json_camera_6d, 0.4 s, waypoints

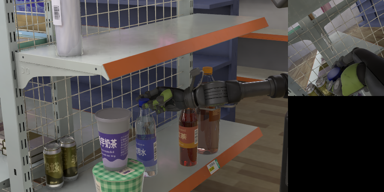R 0 22 1408, -89 39 -25, -37 -26 89, 25, tips 16 30 113, 26 73 114, 6 70 114, -12 47 55, -26 46 51. Camera 1233, -2 -96 -29
{"arm": {"position": [0.000, 0.022, 1.408], "rotation": [-0.280, -0.885, -0.373, -0.365, -0.261, 0.894], "gripper": 0.025, "thumb": [0.016, 0.030, 0.113], "index": [0.026, 0.073, 0.114], "middle": [0.006, 0.070, 0.114], "ring": [-0.012, 0.047, 0.055], "little": [-0.026, 0.046, 0.051]}}

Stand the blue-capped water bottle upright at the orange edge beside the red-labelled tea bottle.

{"arm": {"position": [0.062, 0.022, 1.415], "rotation": [-0.291, -0.897, -0.333, -0.211, -0.279, 0.937], "gripper": 0.011, "thumb": [0.020, 0.045, 0.108], "index": [0.025, 0.068, 0.114], "middle": [0.006, 0.062, 0.112], "ring": [-0.012, 0.048, 0.055], "little": [-0.026, 0.046, 0.051]}}
